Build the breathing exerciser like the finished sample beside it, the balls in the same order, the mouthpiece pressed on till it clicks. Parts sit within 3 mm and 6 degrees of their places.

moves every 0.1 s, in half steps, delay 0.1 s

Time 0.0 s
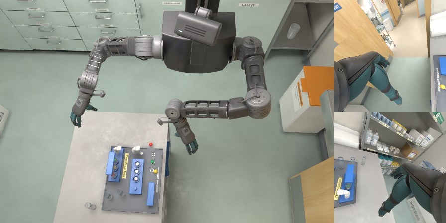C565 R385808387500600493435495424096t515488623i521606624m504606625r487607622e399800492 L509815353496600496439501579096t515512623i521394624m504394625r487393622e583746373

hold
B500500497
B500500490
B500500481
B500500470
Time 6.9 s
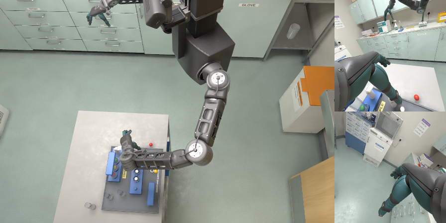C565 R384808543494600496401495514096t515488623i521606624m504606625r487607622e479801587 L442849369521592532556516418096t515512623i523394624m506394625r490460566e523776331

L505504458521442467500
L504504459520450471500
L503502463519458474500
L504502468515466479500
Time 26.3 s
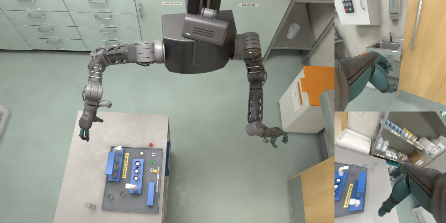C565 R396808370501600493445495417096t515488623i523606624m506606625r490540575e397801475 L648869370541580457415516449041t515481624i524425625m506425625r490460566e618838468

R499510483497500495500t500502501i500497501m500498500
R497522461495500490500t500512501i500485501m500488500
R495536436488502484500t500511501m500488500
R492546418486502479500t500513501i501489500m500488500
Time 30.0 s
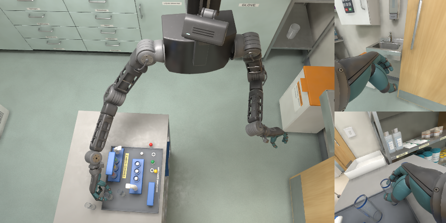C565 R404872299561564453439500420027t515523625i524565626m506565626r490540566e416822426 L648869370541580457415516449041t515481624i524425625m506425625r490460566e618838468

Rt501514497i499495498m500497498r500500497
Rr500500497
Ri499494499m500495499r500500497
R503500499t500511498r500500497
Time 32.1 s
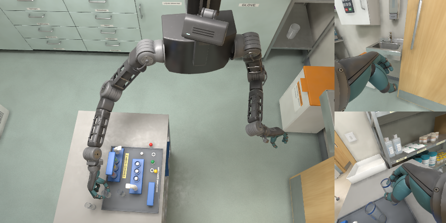C565 R405858301558565451436500423024t515526624i523565626m506566625r489543555e410819431 L648869370541580457415516449041t515481624i524425625m506425625r490460566e618838468

R534420546502510501500
R546436554501508498500
R565456560501508498500
R578472564500508500500
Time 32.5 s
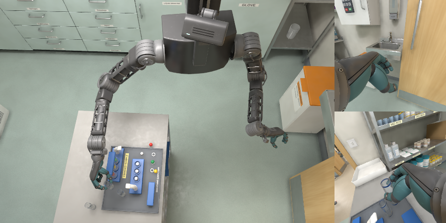C565 R411843309555566448431500427024t515526624i523565626m506566625r489543555e406818443 L648869370541580457415516449041t515481624i524425625m506425625r490460566e618838468

R584492560500508500500
R584512553500508500500
R578532539500510500500
R572550525502510501500
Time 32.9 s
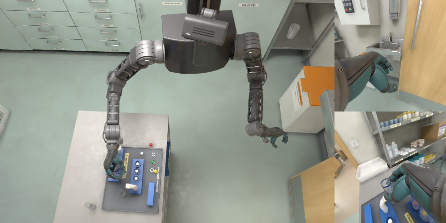C565 R428842323550566444426499433024t515526624i523565626m506566625r489543555e414827455 L648869370541580457415516449041t515481624i524425625m506425625r490460566e618838468

R560568510502510501500
R548578500500508500500
R530570497500506500500
R514552496500506500500e532514499
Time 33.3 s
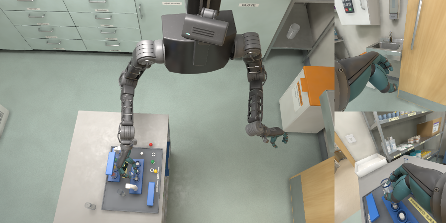C565 R440856325546567441422500438024t515526624i523565626m506566625r489543555e429836459 L648869370541580457415516449041t515481624i524425625m506425625r490460566e618838468

R503528497e513504498
Re504500499
hold
hold
hold
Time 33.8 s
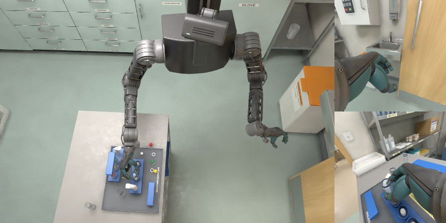C565 R441861325545567441420500440024t515526624i523565626m506566625r489543555e434838459 L648869370541580457415516449041t515481624i524425625m506425625r490460566e618838468

hold
hold
R498498499
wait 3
R497502501498500499500
R496504501494500500500
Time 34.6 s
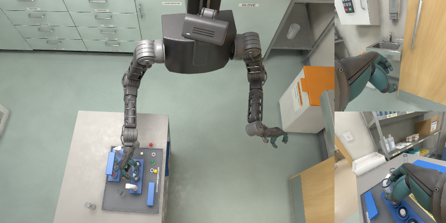C565 R440861325545567441420500440024t515526624i523565626m506566625r489543555e434837459 L648869370541580457415516449041t515481624i524425625m506425625r490460566e618838468

R496506501
R498508499
R498510499
R500516500
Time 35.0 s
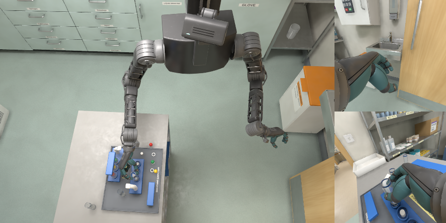C565 R440862325545565439420498440024t515526624i523565626m506566625r489543555e434838460 L648869370541580457415516449041t515481624i524425625m506425625r490460566e618838468

R500518500
R500516500
R500508500
R500504500
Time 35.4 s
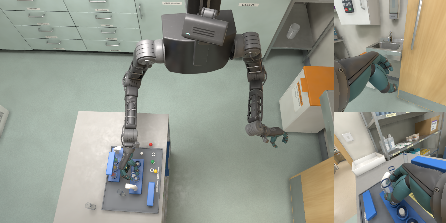C565 R440865325545565439420498440024t515526624i523565626m506566625r489543555e435838460 L648869370541580457415516449041t515481624i524425625m506425625r490460566e618838468

hold
R500500500
Rt500508499i500495499m499496499
R500502500t500503500i500498500m500499500
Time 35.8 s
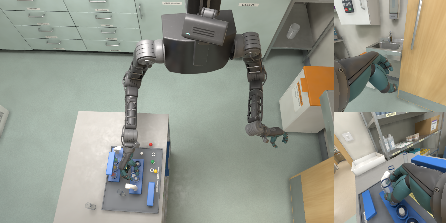C565 R440866325545565439420498440024t515526624i524565626m506566625r489543555e435838460 L648869370541580457415516449041t515481624i524425625m506425625r490460566e618838468

Rt500499500i500501500m500501500
Rt500497500i499503500m501503500
R499498502t500495500i499505500m500505500
R495490509t500491500i500511500m500509500r500498505
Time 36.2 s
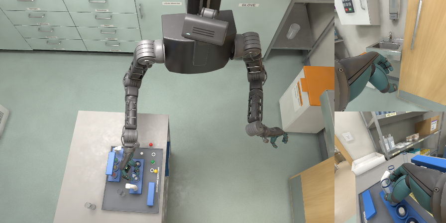C565 R440866325545565439420498440029t515523625i523567626m506568625r489543555e435838460 L648869370541580457415516449041t515481624i524425625m506425625r490460566e618838468

R489476515t500495500r500499505
R480462523500502500500i501505499r501499505
R473450525500504500500t500498500i500503499m500504500r501499506
R468440515501508498500t500497500i500503500
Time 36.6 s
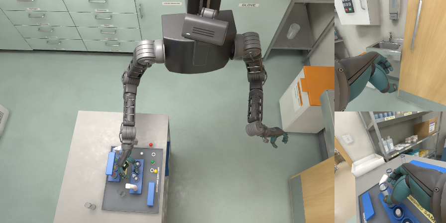C565 R437860328544565438420498440044t515517625i524577625m506576625r490541561e433837463 L648869370541580457415516449041t515481624i524425625m506425625r490460566e618838468

R460432500500510500500e479492493
R448436479500512500500i500501500m500501500r500500502e473492473
R435448467500512500500
R421470458500512500500
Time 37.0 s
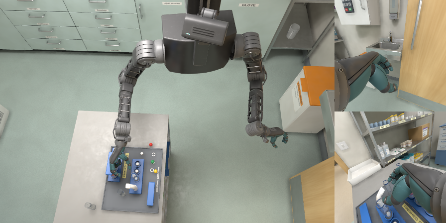C565 R427847327540565435415499447049t515515625i524579625m506579625r490540566e429835462 L648869370541580457415516449041t515481624i524425625m506425625r490460566e618838468

R412490454500510500500
R406508452500510500500
R404520453500510500500e473484452
R404530453500510500500e474482450
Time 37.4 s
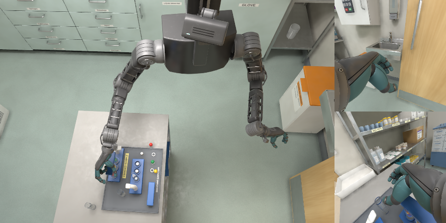C565 R411846318536565433412499452050t515514625i524579625m506579625r490540566e423833452 L648869370541580457415516449041t515481624i524425625m506425625r490460566e618838468

R406534454500510500500e479482447
R409538450499510502500e485484441
R416544448499510502500e491482434
R423550444500512500500e500482425
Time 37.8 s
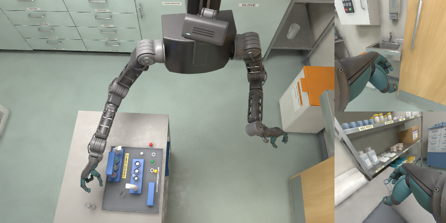C565 R392852308531565431409499458050t515514625i524579625m506579625r490540566e419829441 L648870370541580457415516449041t515481624i524425625m506425625r490460566e618838468

R436554444500512500500
R457548451
R478536464499506502500
R491520481
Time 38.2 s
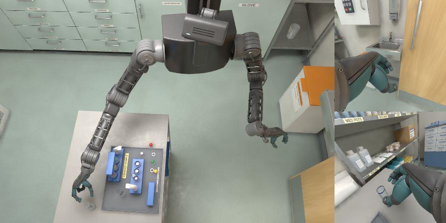C565 R378863296527564428407499464050t515514625i524579625m506579625r490540566e419825425 L648869370541580457415516449041t515481624i524425625m506425625r490460566e618838468

R502508492500502500500
R503502499
hold
hold
R505512491t500505500i500495500m500495500
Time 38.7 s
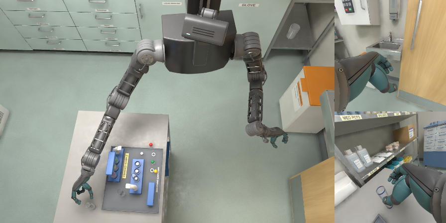C565 R377865294526564428406499466050t515514625i524579625m506579625r490540566e421824421 L648869370541580457415516449041t515481624i524425625m506425625r490460566e618838468

R512528481i500498500m500498500r500500499
R516540469i500496500m500496500r499500500
R515540467t500504500r500500499
R510528476t500504500i500495500m500495500r500500501
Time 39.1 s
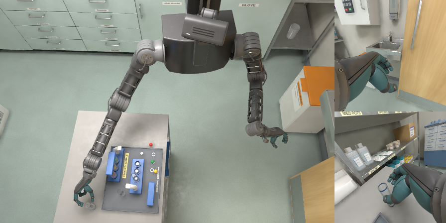C565 R379870291526564428406499466042t515519625i524576625m506576625r490540566e424823416 L648869370541580457415516449041t515481624i524425625m506425625r490460566e618838468

R504514489t500504500i500495500m500495500
Rt500505500i500495500m500495500
Rt500505500i500495500m500495500
Rt500505500i500495500m500495500r500500499
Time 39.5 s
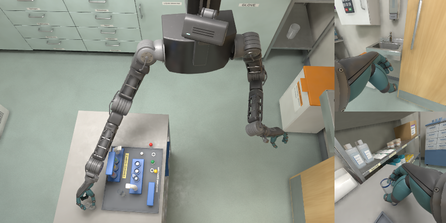C565 R381874287526564428406499466033t515523625i524571625m506571625r490540567e426821411 L648869370541580457415516449041t515481624i524425625m506425625r490460566e618838468

Rt500505500i500495500m500495500
Rt500502499i500499499m500499499
Rt500507498i500498499m500498499r500500499
Rt501512497i499497499m500496498r500500497
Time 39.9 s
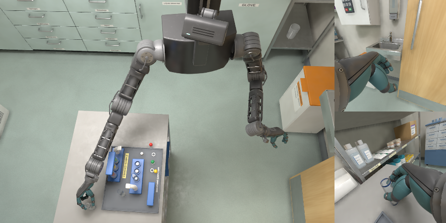C565 R381874287526564428406499466026t515525625i524566626m506566626r490540566e426821411 L648869370541580457415516449041t515481624i524425625m506425625r490460566e618838468

Rt501513497i499495499m500494498
R500490500r500500497
R503474499i499494499r500500497
R508454500
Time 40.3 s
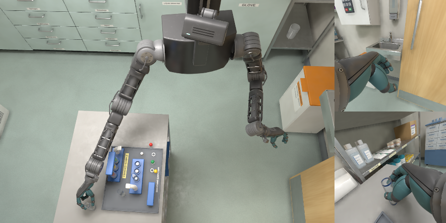C565 R381874287526565428406499466024t516527624i524567625m507567625r490540563e426821411 L648869370541580457415516449041t515481624i524425625m506425625r490460566e618838468

R521436507500498500500r500500497
R540426519
R558422529502496501500r500501497e497528556
R571426535e501528557
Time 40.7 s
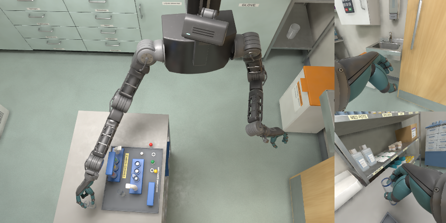C565 R383863288526565428406499465024t516527624i523567625m507567625r490540559e425825418 L648869370541580457415516449041t515481624i524425625m506425625r490460566e618838468

R577430541500496500500
R581438550500496500500r500501499
R580446559500494500500
R578458566500494500500
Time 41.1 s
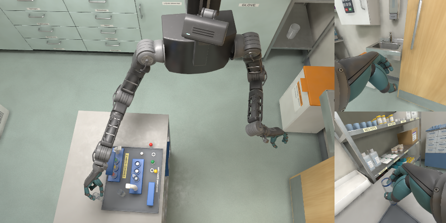C565 R398848296527565429407499464024t516527624i523567625m507567625r490541557e427831430 L648869370541580457415516449041t515481624i524425625m506425625r490460566e618838468

R575470574501494498500r500501499
R573484582503494499500e512516577
R571496587502492501500
R566508590502492501500
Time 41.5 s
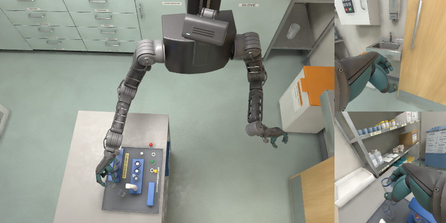C565 R415840314529566431408499460024t516527624i523567625m507567625r490543556e430836444 L648869370541580457415516449041t515481624i524425625m506425625r490460566e618838468

R562522589502492501500
R557536579503492499500
R553548565501492498500e526498577
R548560540500494500500e531500556
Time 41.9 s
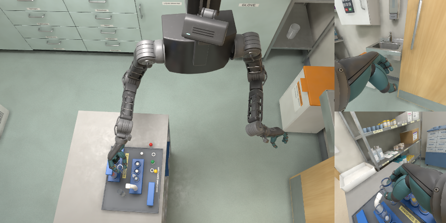C565 R427842330532567433410499456024t516527624i523567625m507567625r490543556e435838463 L648869370541580457415516449041t515481624i524425625m506425625r490460566e618838468

R547570517e537506528
R545568497500496500500e537510508
R535554488e529510494
R520534490
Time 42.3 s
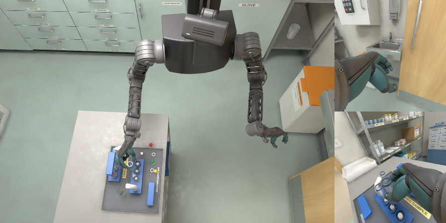C565 R438857337534567434412499453024t516527624i523567625m507567625r490543556e442839471 L648869370541580457415516449041t515481624i524425625m506425625r490460566e618838468

R508514494
hold
R500500500
hold
hold
